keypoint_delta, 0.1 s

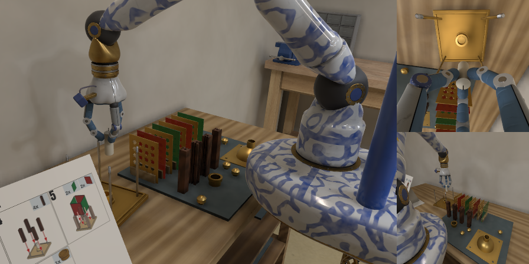R -196 354 787, 1 100 1, -61 -1 79, 17, tips 0 -15 146, 14 8 146, -16 9 146. Base. Camera 542, 2 39 92, 100 -6 0

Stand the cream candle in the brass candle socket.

R490542477490499510507499487t500508497i491495496m509494496 B500500500
